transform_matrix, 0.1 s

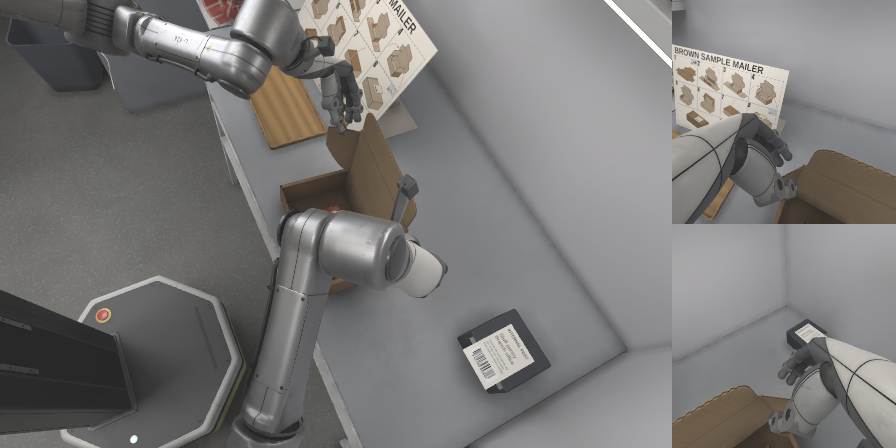R 621 -170 1025, 26 52 -81, 56 -77 -32, 48, tips 13 18 134, 25 83 135, 7 83 135, -11 84 132. L 640 95 1029, 14 -57 -81, -79 -56 26, 27, tips 15 -29 135, 25 -72 136, 7 -72 136, -11 -73 131. Base. Camera 361 -311 1622, 26 34 -90, 90 -42 10
right matrix: 0.787 0.559 0.263 0.621 0.370 -0.767 0.524 -0.170 0.494 -0.316 -0.810 1.025; gripper: 0.048; thumb: 0.013 0.018 0.134; index: 0.025 0.083 0.135; middle: 0.007 0.083 0.135; ring: -0.011 0.084 0.132
left matrix: 0.599 -0.789 0.138 0.640 -0.602 -0.557 -0.572 0.095 0.529 0.259 -0.808 1.029; gripper: 0.027; thumb: 0.015 -0.029 0.135; index: 0.025 -0.072 0.136; middle: 0.007 -0.072 0.136; ring: -0.011 -0.073 0.131
base: 0.000 0.000 0.000

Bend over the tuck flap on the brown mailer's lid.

right matrix: 0.762 0.597 0.252 0.615 0.379 -0.726 0.573 -0.179 0.525 -0.341 -0.779 1.049
left matrix: 0.501 -0.858 0.112 0.635 -0.685 -0.472 -0.556 0.104 0.530 0.201 -0.824 1.058; middle: 0.006 -0.072 0.135; ring: -0.012 -0.074 0.132
